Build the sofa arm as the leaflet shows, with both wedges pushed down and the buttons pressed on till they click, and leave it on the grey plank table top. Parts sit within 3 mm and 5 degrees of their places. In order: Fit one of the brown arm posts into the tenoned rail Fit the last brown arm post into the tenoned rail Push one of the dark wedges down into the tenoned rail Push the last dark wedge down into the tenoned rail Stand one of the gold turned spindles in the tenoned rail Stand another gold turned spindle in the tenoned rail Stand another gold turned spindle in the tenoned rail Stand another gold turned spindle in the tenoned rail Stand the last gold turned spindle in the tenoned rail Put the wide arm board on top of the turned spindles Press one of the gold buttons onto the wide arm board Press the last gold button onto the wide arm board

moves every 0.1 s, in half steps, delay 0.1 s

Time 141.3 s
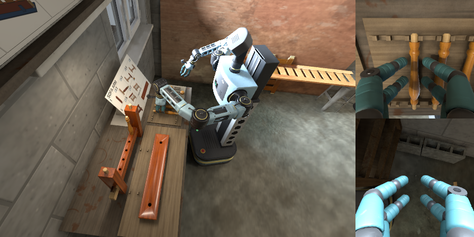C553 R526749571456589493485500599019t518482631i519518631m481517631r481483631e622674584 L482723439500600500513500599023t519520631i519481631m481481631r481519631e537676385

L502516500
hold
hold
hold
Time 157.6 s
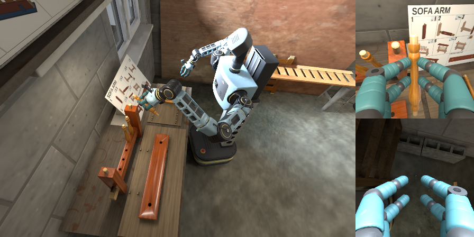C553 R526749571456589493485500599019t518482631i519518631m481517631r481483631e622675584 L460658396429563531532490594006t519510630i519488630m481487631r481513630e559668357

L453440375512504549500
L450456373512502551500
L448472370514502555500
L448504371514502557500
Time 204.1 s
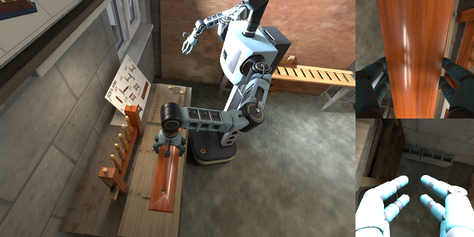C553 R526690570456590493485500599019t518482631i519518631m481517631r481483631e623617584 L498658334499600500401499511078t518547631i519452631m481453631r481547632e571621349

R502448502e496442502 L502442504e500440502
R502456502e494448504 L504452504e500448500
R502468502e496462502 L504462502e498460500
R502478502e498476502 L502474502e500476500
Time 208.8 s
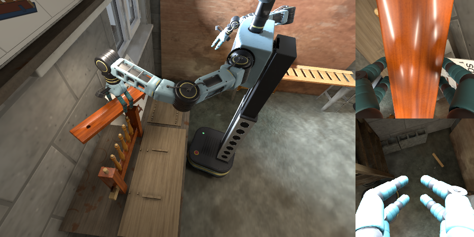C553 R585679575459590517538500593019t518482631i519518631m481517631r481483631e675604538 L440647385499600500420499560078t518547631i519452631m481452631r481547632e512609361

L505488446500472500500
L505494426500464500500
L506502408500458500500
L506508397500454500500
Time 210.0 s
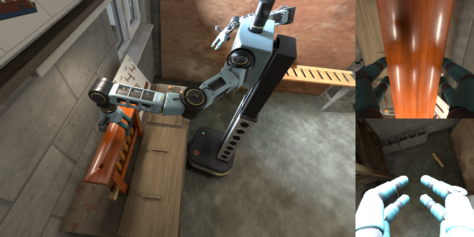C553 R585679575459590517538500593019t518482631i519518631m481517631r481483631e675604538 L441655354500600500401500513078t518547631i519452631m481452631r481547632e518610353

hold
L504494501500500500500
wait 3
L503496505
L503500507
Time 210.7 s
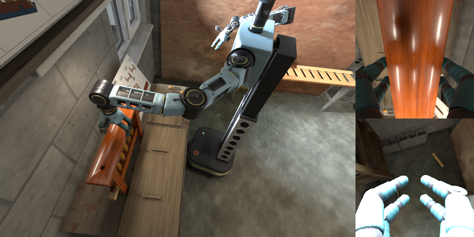C553 R585679575459590517538500593019t518482631i519518631m481517631r481483631e675604538 L441656354500600500401500512078t518547631i519452631m481452631r481547632e518610353

L503504509
L503506509
L503506507
L503508505
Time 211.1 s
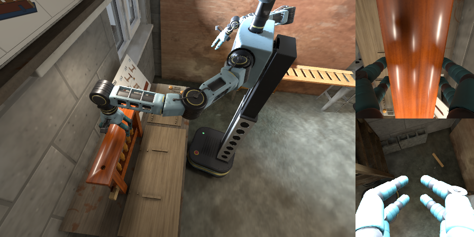C553 R585679575459590517538500593019t518482631i519518631m481517631r481483631e675604538 L441657355500600500401500512078t518547631i519452631m481452631r481547632e517610353

L504508503
L504508501
L504508501
L504508501
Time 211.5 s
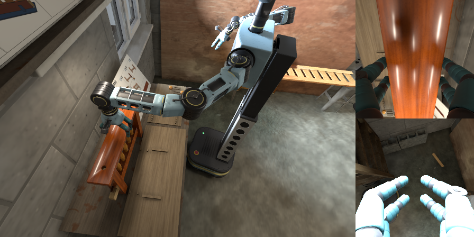C553 R585679575459590517538500593019t518482631i519518631m481517631r481483631e675604538 L441659355500600500401500512078t518547631i519452631m481452631r481547632e518611353

L502510502
L502510502
L504508503
L504508503498500502500
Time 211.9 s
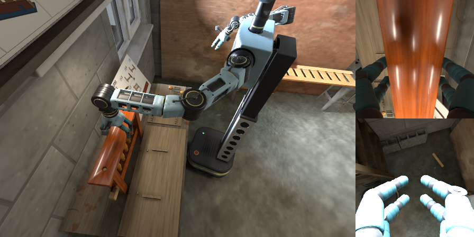C553 R585679575459590517538500593019t518482631i519518631m481517631r481483631e675604538 L441661355500600500401500512078t518547631i519452631m481452631r481547632e518612353

L504508503
L504508503
L504508503500500500500
L504508503
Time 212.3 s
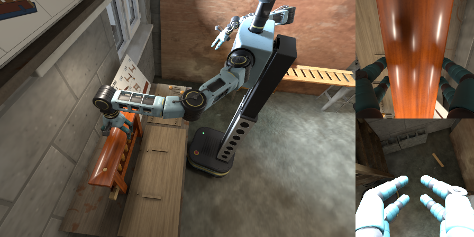C553 R585679575459590517538500593019t518482631i519518631m481517631r481483631e675604538 L441664355499600499401500512078t518547631i519452631m481452631r481547632e518612353

L504506503
L504502503
hold
hold
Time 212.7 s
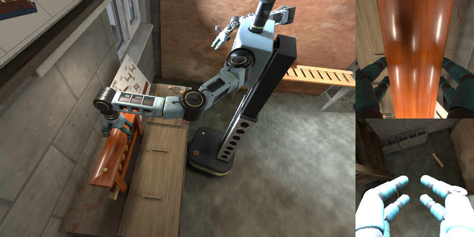C553 R585679575459589517538500593019t518482631i519518631m481517631r481483631e675604538 L441665355500600500401500512078t518547631i519452631m481452631r481547632e518613353

L504494501
hold
hold
hold
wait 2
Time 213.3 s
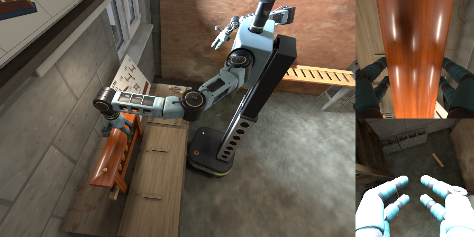C553 R585679575459590517538500593019t518482631i519518631m481517631r481483631e675604538 L441665355500600500401500512079t518547631i519452631m481452631r481547632e518613353

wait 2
L504496503t500480499i500531497m500531497r500470497
Lt500494500i500509500m500509500r500491500
Lt500501500i500499500m500499500r500501500
Lt500503500i500497500m500497500r500503500
Lt500505500i500495500m500495500r500505500
Lt500509500i500492500m500492500r500509500
Lt500507500i500494500m500494500r500507500
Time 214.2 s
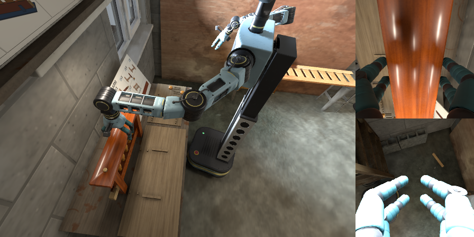C553 R585679575459589517538500593019t518482631i519518631m481517631r481483631e675604538 L441665356500600499401500512090t518553631i519447631m481447631r481553631e518613353

L502500498t500504500r500504500
L502498498i500499500m500499500
L502488498t500499500
L502476500
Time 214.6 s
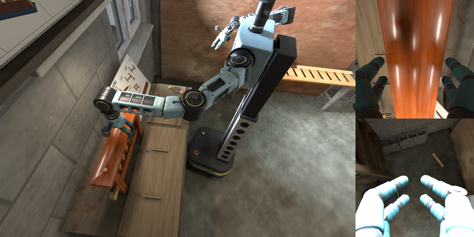C553 R585679575459590517538500593019t518482631i519518631m481517631r481483631e675604538 L441664355500600499401500512097t518557631i519443631m481444631r481557632e518612353

L502466500
L500460500
L500462500
L502468498
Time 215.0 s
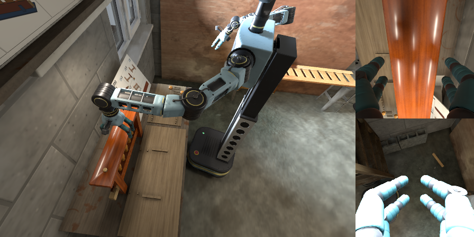C553 R585679575459589517538500593019t518482631i519518631m481517631r481483631e675604538 L441659355500600499401500512096t518556631i519443631m481444631r481557632e517611354

hold
hold
L502494500
L502496500
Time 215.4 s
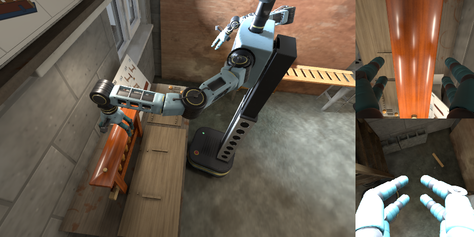C553 R585679575459590517538500593019t518482631i519518631m481517631r481483631e675604538 L441657355500600499401500512096t518556631i519443631m481444631r481557632e517610354

hold
Lt500499500i500501500m500501500
L507490507500504502500t500488500i500512500m500512500r500489500
L511478516500510502500
L524468537501520504500t500489500i500512500m500512500r500490500
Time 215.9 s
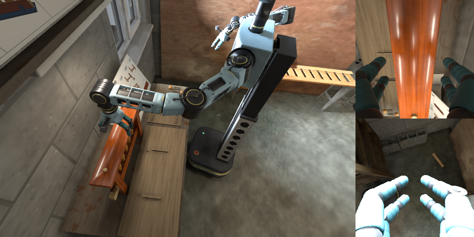C553 R585679575459590517538500593019t518482631i519518631m481517631r481483631e675604538 L441655356499600499401499514080t518547631i519451631m481451631r481550632e518610353

L536468561501530504500t500489500i500512500m500511500r500490500
L552476586501536506500t500488500i500512500m500512500r500490500
L565488607499542506500t500489500i500512500m500512500r500490500
L572500620499542506500t500495500i500511500m500511500r500489500
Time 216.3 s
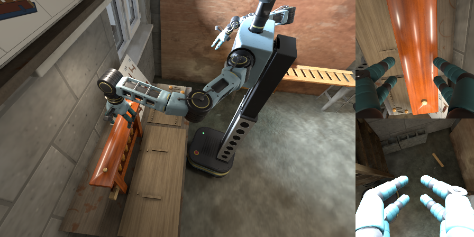C553 R585679575459590517538500593019t518482631i519518631m481517631r481483631e675604538 L447651368495600499405496531053t518534631i519464631m481464631r481539632e523609348

L577508627499542504500t500495500i500505500m500505500r500489500
L577516627501540504500t500496500i500505500m500505500r500495500
L577520627501538504500t500499500i500502500m500502500
L577524627501538504500t500494499i500510498m500510498r500492498
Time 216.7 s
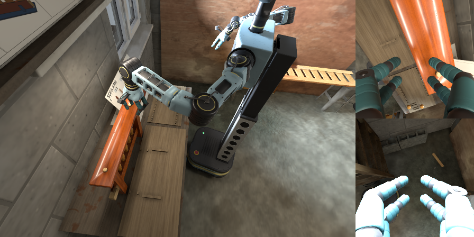C553 R585679575459590517538500593019t518482631i519518631m481517631r481483631e675604538 L459653388491600499415493552042t518529631i519471631m481471631r481531632e526610346

L577526629499536504500t500499500i500501500m500501500r500497500
L575528629499536504500r500498500
L575530627499536504500r500501500
L575530627499538504500e461516540
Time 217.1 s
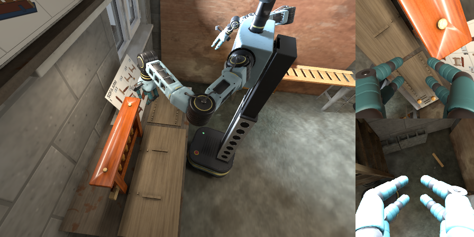C553 R585679575459590517538500593019t518482631i519518631m481517631r481483631e675604538 L470658409488599500427491568039t518528631i519473631m481473631r481527631e523612348

L575532627497540506500e455518547
L573532627497540506500
L574532625497540506500
L574534625497538506500
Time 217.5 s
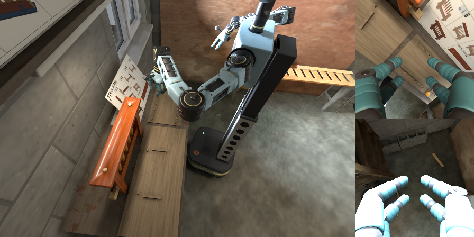C553 R585679575459590517538500593019t518482631i519518631m481517631r481483631e675604538 L482663429485599500444491582040t518528631i519472631m481472631r481528631e515615357

L574536623497536506500
L574540623497536506500
L572542622497534506500
L572548620497534506500
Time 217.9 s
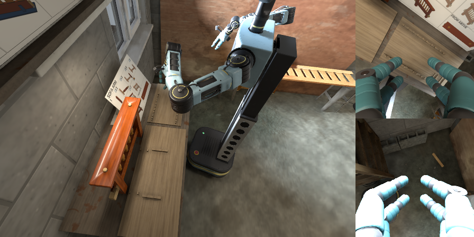C553 R585679575459590517538500593019t518482631i519518631m481517631r481483631e675604538 L493669449483598501461492592040t518528631i519472631m481472631r481528631e507621372

L571552618497534506500
L569560614497534508500
L566568609497534508500
L563578604497534508500
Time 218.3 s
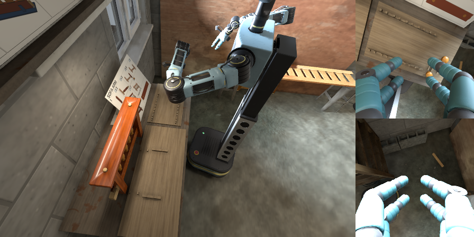C553 R586679575459590517538500593019t518482631i519518631m481517631r481483631e675604538 L503679468479598501479494598040t518528631i519472631m481472631r481528631e503628392

L560588600495534507500
L554598589495534507500
L547608577495532505500
L538610561497528506500
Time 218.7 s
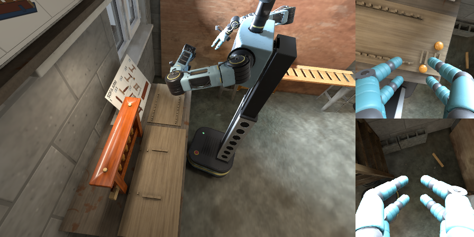C553 R586679575459590517538500593019t518482631i519518631m481517631r481483631e675604538 L511692482477597501496498600040t518528631i519472631m481472631r481528631e505633405

L529610546499522506500
L519600530499518504500
L513588519
L507572509500508502500
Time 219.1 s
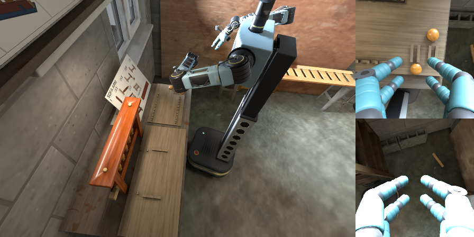C553 R586679575459590517538500593019t518482631i519518631m481517631r481483631e675604538 L516710491475597502509500600040t518528631i519472631m481472631r481528631e511640417

L506556503
L502538500502504502500
hold
hold
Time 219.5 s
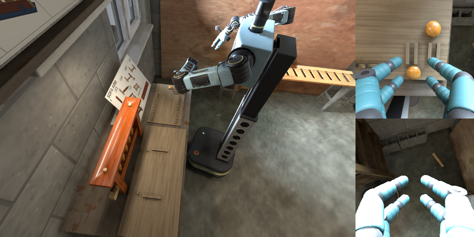C553 R586679575459590517538500593019t518482631i519518631m481517631r481483631e675604538 L517718492474597502511501599040t518528631i519472631m481472631r481528631e513643419

hold
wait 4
L499500496
hold
hold
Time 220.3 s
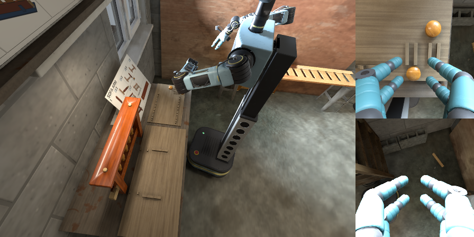C553 R586679575459589517538500593019t518482631i519518631m481517631r481483631e675604538 L517718491474596503512500599040t518528631i519472631m481472631r481528631e513643419

hold
hold
L500502498
L501506496500500498500
L501510496
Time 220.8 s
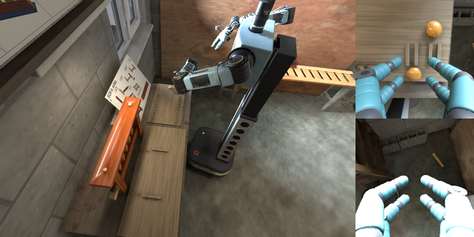C553 R586679575459589517538500593019t518482631i519518631m481517631r481483631e675604538 L516719491474596503512500599040t518528631i519472631m481472631r481528631e513643418

L501512496
L501514496
L502514498
L502514498
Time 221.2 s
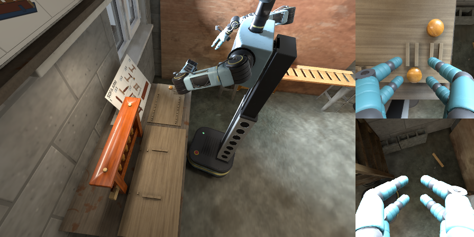C553 R586679575459589517538500593019t518482631i519518631m481517631r481483631e675604538 L516721491475597503511500599040t518528631i519472631m481472631r481528631e514644418

L502514498
L501514496
L501514496
L501514496
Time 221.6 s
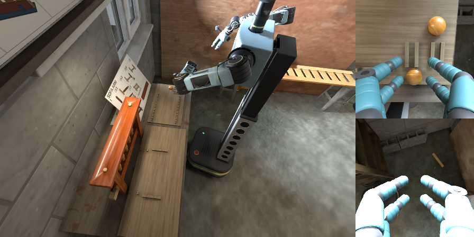C553 R586679575459589517538500593019t518482631i519518631m481517631r481483631e675604538 L516723491475597503512500599040t518528631i519472631m481472631r481528631e514645419

L500512498
L500512498
L500512498
L500514498
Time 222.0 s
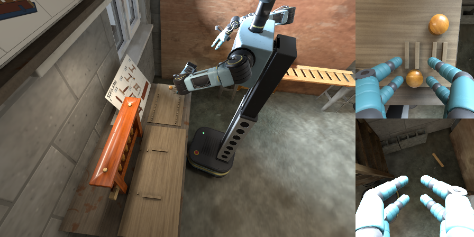C553 R586679575459589517538500593019t518482631i519518631m481517631r481483631e675604538 L516725491475597503512500599040t518528631i519472631m481472631r481528631e515646419

L500514498
hold
L500498498
hold
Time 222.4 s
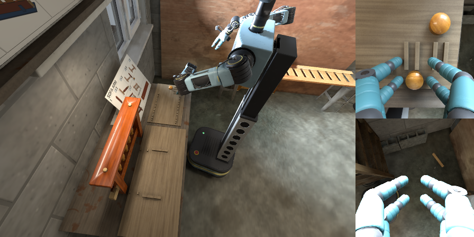C553 R586679575459589517538500593019t518482631i519518631m481517631r481483631e675604538 L516727491475597503512500599040t518528631i519472631m481472631r481528631e515646419

hold
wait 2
L503500496
Lt500495500i500505500m500505500r500496500
Lt500494500
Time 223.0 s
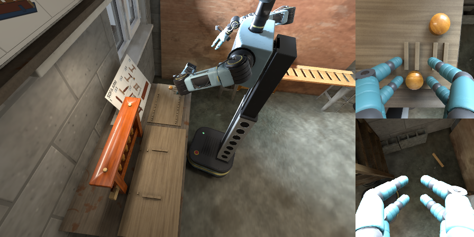C553 R586679575459589517538500593019t518482631i519518631m481517631r481483631e675604538 L516727491475597503512500599040t518528631i519472631m481472631r481528631e515646419

Lt500491498i500513497m500513497r500488497
Lt500484494i500524491m500525491r500476492
Lt500479491i500532485m500533485r500468486
Lt500484493i500524488
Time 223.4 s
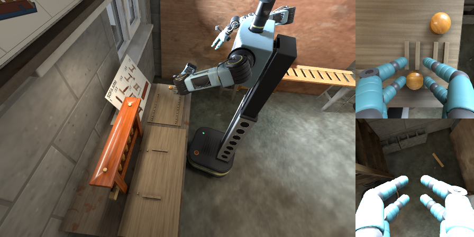C553 R586679575459590517538500593019t518482631i519518631m481517631r481483631e675604538 L516727491475597503512500599008t518514628i519490627m481479630r481521630e515646419

Lt500493497i500512494m500530486
Li500508496
Lt500494498
hold
Li500509495
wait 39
L500496498
L502482498
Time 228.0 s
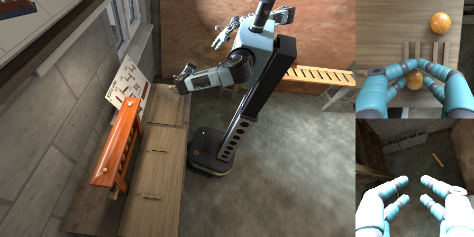C553 R586679575459589517538500593019t518482631i519518631m481517631r481483631e675604538 L516727491475597503512500599000t518509626i519497624m481479630r481521630e515646419

L500464498
L499436494500502500500
L494414489500506500500
L481398470498516498500
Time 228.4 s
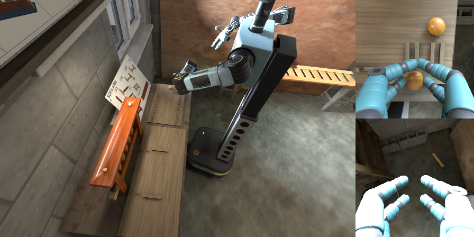C553 R586679575459589517538500593019t518482631i519518631m481517631r481483631e675604538 L516718491475597504513500599000t518509626i519497624m481479630r481521630e512643417

L466390453496528497500
L451390434497536495500
L441394421495540495500
L434402411497540495500
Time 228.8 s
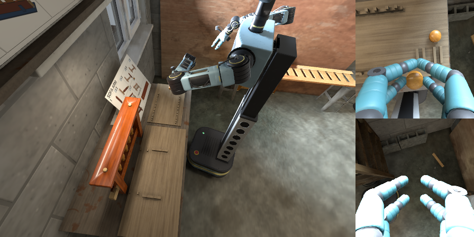C553 R586679575459589517538500593019t518482631i519518631m481517631r481483631e675604538 L510701482477597507529500596000t518509626i519497624m481479630r481521630e505633405

L431410407497540495500
L427416404497538495500
L426420400497538495500
L422422399498538498500
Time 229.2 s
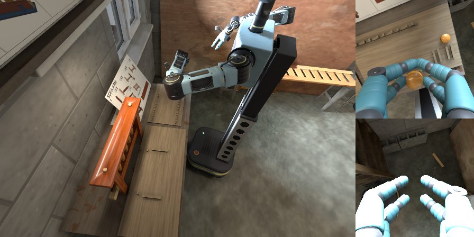C553 R586679575459589517538500593019t518482631i519518631m481517631r481483631e675604538 L500689469481598510547501588000t518509626i519497624m481479630r481521630e503625391

L421426397498538498500
L421428395498540498500
L421428395498542498500
L421430395500542498500
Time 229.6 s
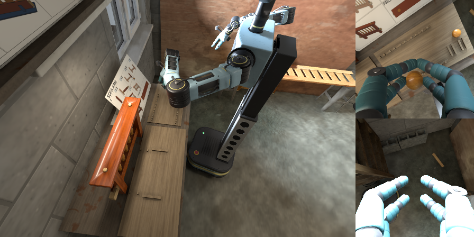C553 R586679575459589517538500593019t518482631i519518631m481517631r481483631e675604538 L486676451485598514567500574000t518509626i519497624m481479630r481521630e508615369

L421430395500542498500
L421432395500542500500
L421432395502542500500
L421434395502540500500
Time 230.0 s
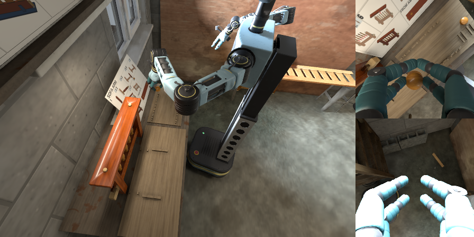C553 R585679575459589517538500593019t518482631i519518631m481517631r481483631e675604538 L475666437489598517581499559000t518509626i519497624m481479630r481521630e513612359

L421436395502540500500
L421440395502540502500
L421444397504542503500
L426454402504542503500
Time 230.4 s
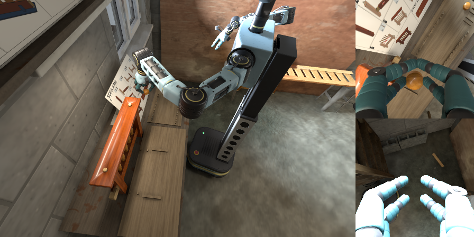C553 R585679575459589517538500593019t518482631i519518631m481517631r481483631e675604538 L460655418493598521593499537000t518509626i519497624m481479630r481521630e518608353

L433464409504542503500
L443478421504538503500
L451492433504536503500
L464508451502530502500e491496507
